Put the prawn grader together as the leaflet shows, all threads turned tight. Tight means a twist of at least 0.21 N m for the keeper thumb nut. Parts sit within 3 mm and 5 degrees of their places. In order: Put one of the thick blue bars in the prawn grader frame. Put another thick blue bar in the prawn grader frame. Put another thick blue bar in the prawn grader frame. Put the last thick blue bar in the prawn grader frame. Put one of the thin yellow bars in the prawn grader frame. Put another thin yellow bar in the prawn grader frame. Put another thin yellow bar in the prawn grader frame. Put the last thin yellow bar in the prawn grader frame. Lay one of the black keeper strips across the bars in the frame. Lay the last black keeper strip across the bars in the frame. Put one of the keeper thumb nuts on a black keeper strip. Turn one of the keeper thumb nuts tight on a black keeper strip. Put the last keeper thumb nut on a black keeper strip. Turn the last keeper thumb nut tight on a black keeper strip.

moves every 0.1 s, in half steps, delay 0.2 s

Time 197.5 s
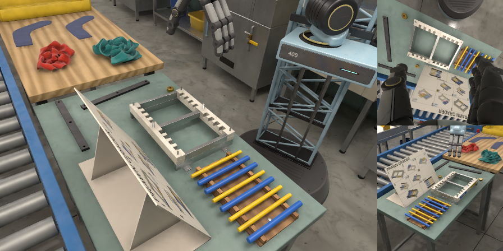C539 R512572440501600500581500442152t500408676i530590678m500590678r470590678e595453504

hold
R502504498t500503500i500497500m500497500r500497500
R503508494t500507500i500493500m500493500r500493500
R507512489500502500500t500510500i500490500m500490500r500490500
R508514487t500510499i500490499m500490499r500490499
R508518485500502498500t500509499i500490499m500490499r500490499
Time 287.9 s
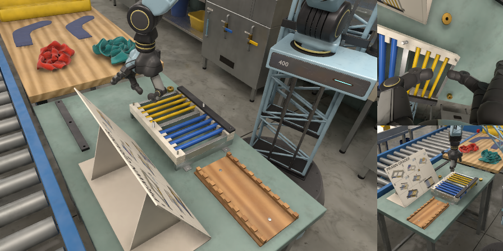C539 R470632453496600504424494565029t500473658i530625657m500525660r470625657e556484433

R428500491500576502500
R428500489500574502500
R427500494498574500500
R423500494498574500500
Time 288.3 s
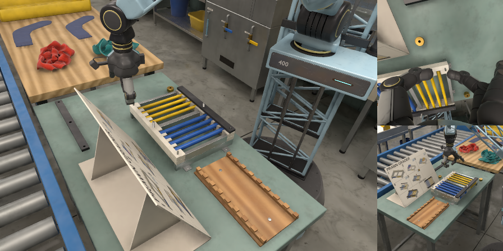C539 R454632451499600505471494596029t500473658i530625657m500525660r470625657e549499423

R422500492498574502500
R418500491498576502500
R414502491498576502500
R408502492498572502500e440580520
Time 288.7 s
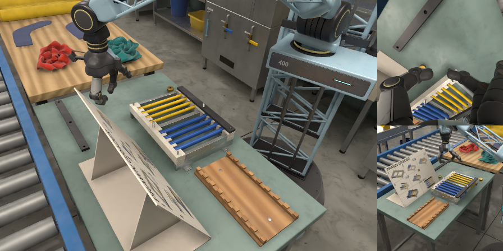C539 R438632450502600505526495596029t500473658i530625657m500525660r470625657e539514420

R408502490498566502500
R408514492498550502500
R410532494498532502500
R433550495498516502500
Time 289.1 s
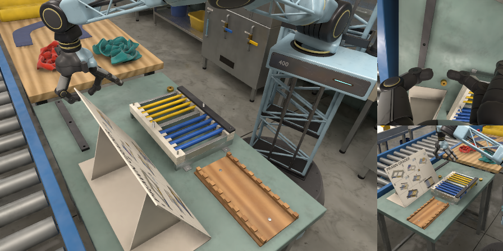C539 R419632447504600504572495569029t500473658i530625657m500525660r470625657e526532425

R459566495
R482564498
R494554501
R498532500
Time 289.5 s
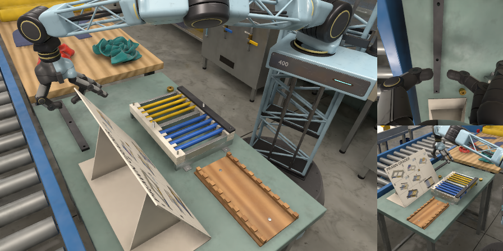C539 R405642446505600503582494557029t500473658i530625657m500525660r470625657e514548435

hold
R500502500
hold
Rt500499500m500501500
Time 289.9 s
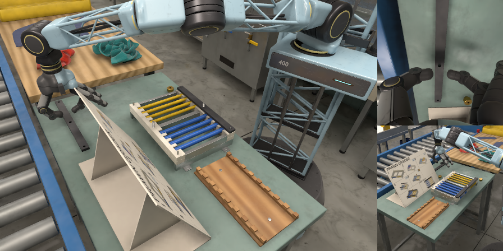C539 R404650446504600503582495557029t500473658i530625657m500525660r470625657e513552436

R502508500t500497500m500503500
R502522500
R502532500e499522496
R502534500
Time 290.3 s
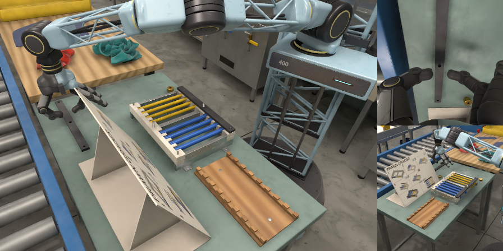C539 R404651446503600503582496557031t500472658i530625657m500526660r470625657e513552436

R502528500
R502522502
R500514502
hold
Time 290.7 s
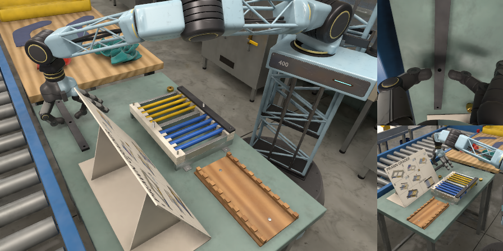C539 R404658446504600503582495557035t500470658i530625657m500528660r470625657e513556436

hold
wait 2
Rt500504500m500497500
Rt500507500m500495500
Rt500506500m500495500
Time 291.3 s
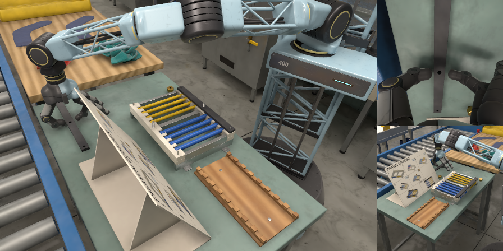C539 R404659446504600503582496557035t500470658i530625657m500528660r470625657e512557436

Rm500495500
Rt500502500m500495500
Rt500502500m500495500
Rt500503500m500495500
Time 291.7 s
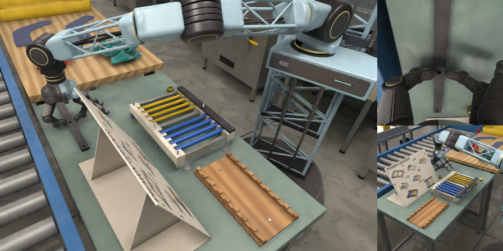C539 R404659446503600503582496557024t500476658i530625657m500523660r470625657e512557436

Rt500504500m500495500
Rt500500499m500498499
Rt500502498i500496503m500494497r500496503
Rt500505496i500493506m500490494r500493506
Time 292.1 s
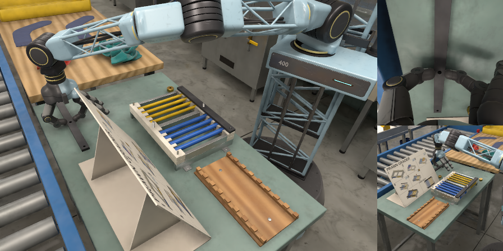C539 R404659446503600503582496557018t500477659i530625657m500519661r470625657e512557436

Rt500507496i500493506m500488493r500492506
Rt500508496i500492506m500487493r500492506
R500494500i500492506m500487494r500492506
R500490500i500492506r500492505
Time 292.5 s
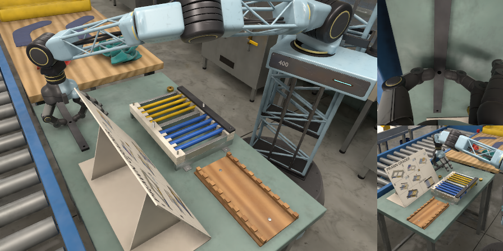C539 R404659446503600503582496557018t500477658i530618662m500518660r470617663e512557436

R500486500i500492505r500492505
R502480500i500492505r500492505
R502464500i500492505r500492504
R500448500i500492505r500492504
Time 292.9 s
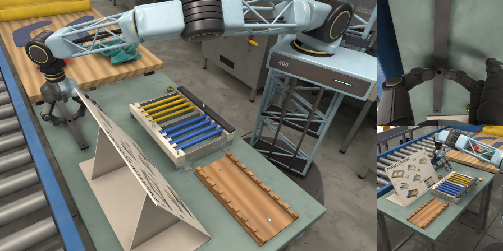C539 R404657446503600503582496557018t500477658i530608669m500518661r470608669e513556436

R500428500i500492504r500493504
R504416503e511456494
R518412514r500496503
R536424527i500497501r500496502
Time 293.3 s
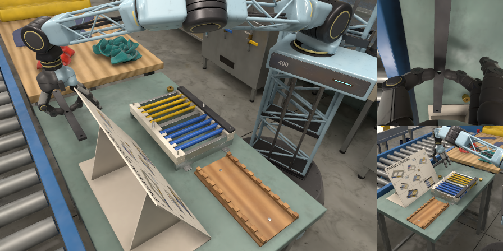C539 R404645446503600503582496557018t500477658i530598675m500518661r470599674e514550435

R558456545
R578486554
R591500548e551442459
R598500537e555444458
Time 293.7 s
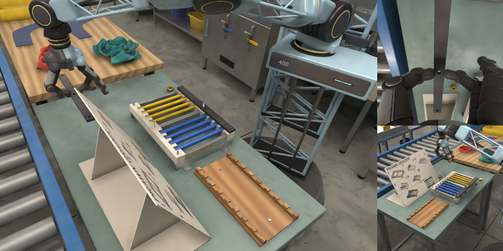C539 R414632453503600502582496557018t500477658i530595676m500518661r470594676e520536431

R605500516e563446455
R606502496e568448453
R606502478e572452452
R604500466e575456454
